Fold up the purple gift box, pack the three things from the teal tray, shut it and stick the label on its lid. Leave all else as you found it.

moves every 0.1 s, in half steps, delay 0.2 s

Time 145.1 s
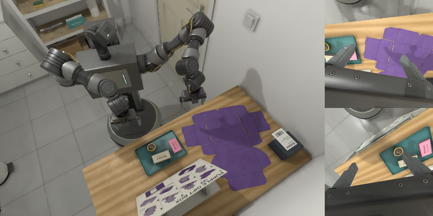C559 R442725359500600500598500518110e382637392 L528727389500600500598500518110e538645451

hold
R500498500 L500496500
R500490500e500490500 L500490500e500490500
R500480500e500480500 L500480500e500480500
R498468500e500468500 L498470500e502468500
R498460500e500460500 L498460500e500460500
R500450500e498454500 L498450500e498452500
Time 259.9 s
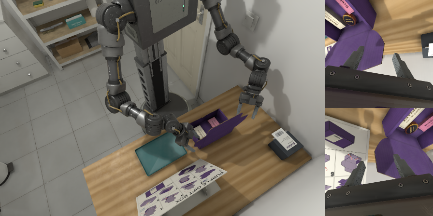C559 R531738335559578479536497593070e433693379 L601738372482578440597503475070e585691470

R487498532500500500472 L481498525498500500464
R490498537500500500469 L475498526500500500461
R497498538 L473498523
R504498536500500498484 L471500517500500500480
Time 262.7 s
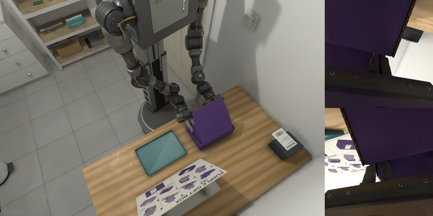C559 R532754362543511411590497543015e456707429 L579753386548511413588502548002e539707498

R473494552
R462492567
R450490559500492500500
R439488537498480500507
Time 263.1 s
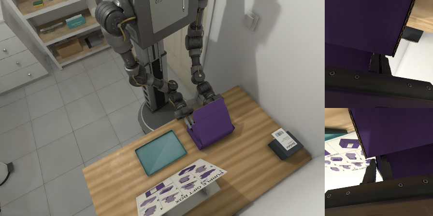C559 R529753369543511411590497543015e452707431 L579753386547511413588502548002e539707498

R448464504496474511500
R473430480494478528515
R500400467491484541500
R510390465491486547508
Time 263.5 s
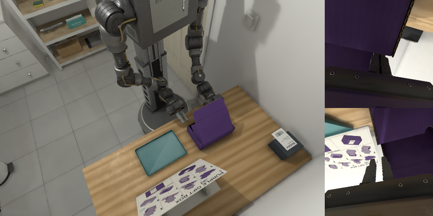C559 R519748375553513416585502553022e434708431 L579753386548511413588502548002e539707498

R512388466491484549500
R510386465494482551505
R520402471496478550500
R532426480498474552505
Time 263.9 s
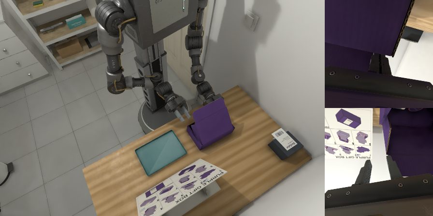C559 R520728368555526421574530561042e422705418 L579753386547511413588502548002e539707498

R550456492498468554500
R558480501500464553504
R563494507502462551500
R566500509504460550504e592496464
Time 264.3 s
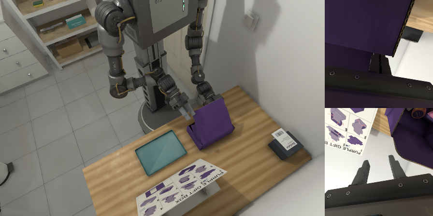C559 R525716365557542429552549570047e427705411 L579753386548511413588502548002e539707498

R569504512506456550500e598490456
R567504513505454548500
R571510522505458540500
R580514532507468529500
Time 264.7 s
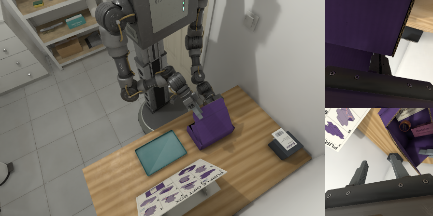C559 R540715366555565448507559580055e444705404 L579753386548511413588502548002e539707498

R568516533507482519500
R538508520
R510502506500498502500
hold
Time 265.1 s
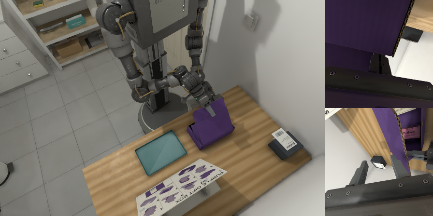C559 R553718372551576460482555581055e460702400 L579753386548511413588502548002e539707498

hold
R496510507500498502500
R494522516501496506500
R491528523503494514500
